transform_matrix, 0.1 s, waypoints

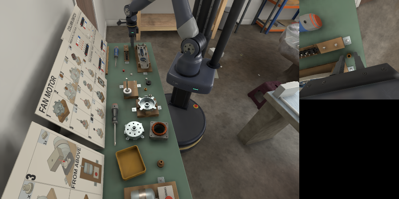R -52 -432 24, 0 0 -100, -87 -50 0, 30. Base. Camera 946 45 652, -64 -20 -75, -35 93 5
matrix: 0.500 -0.866 0.001 -0.052 -0.866 -0.500 0.003 -0.432 -0.002 -0.002 -1.000 0.024; gripper: 0.030
base: 0.000 0.000 0.000

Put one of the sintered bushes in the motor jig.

matrix: 0.509 -0.861 -0.001 -0.051 -0.861 -0.509 0.003 -0.432 -0.003 -0.001 -1.000 0.019
